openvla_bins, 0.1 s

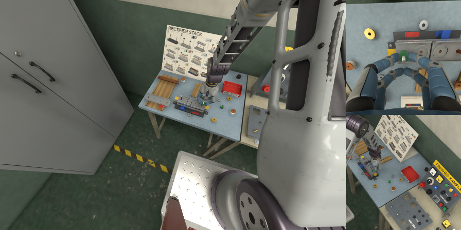R 193 -87 728, 0 48 88, -93 -32 18, 15, tips 18 -14 146, 18 17 146, -18 6 143, -18 -6 143. Camera 1502, 0 -48 -88

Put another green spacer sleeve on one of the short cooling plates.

128 129 130 128 128 128 1 128 128 128 128 128 128 128 128 128 128 128 128
